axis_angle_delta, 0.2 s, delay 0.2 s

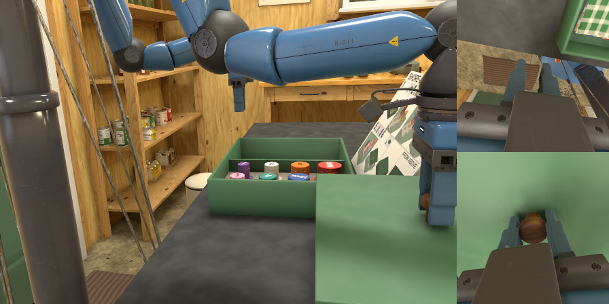R 292 -633 135, 0 0 -100, -70 -71 0, 35. L 487 112 167, 0 0 -100, -70 -72 0, 22. Base. Camera -183 -886 357, 51 82 -27, 84 -54 -5

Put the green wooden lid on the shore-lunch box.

right position: 0.1 0.0 0.5; rotation: -0.32 -0.94 -0.09 0.1; gripper: 2.6
left position: 0.0 0.0 0.0
base: 0.0 0.0 0.0
